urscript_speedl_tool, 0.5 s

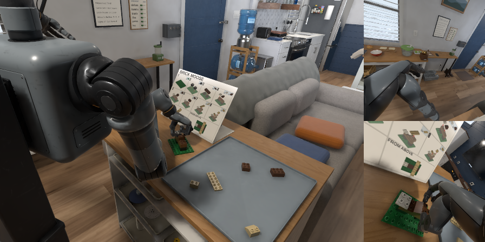R 18 556 854, -1 99 -13, 99 3 15, 14, tips 16 25 108, 26 66 109, 6 45 63, -14 43 56. L -489 150 988, 58 67 47, 66 -5 -75, 96, tips 17 13 122, 29 -106 123, 6 -107 125, -18 -107 121. Base. Camera 617, 2 48 88, 100 -4 0

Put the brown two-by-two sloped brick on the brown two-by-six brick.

speedl(in_tool([-0.001, 0.000, -0.013, 0.00, 0.00, 0.00]), a=5) # right
rq_move(196) # right
set_thumb([-0.004, -0.037, 0.009]) # right
set_index([0.001, 0.039, 0.011]) # right
set_middle([0.000, 0.000, 0.004]) # right
set_ring([0.000, -0.002, 0.004]) # right
speedl(in_tool([0.000, 0.000, 0.000, 0.00, 0.00, 0.00]), a=5) # left
rq_move(0) # left
set_thumb([0.000, 0.000, 0.000]) # left
set_index([0.000, 0.000, 0.000]) # left
set_middle([0.000, 0.000, 0.000]) # left
set_ring([0.000, 0.000, 0.000]) # left
set_base([0.000, 0.000, 0.000])
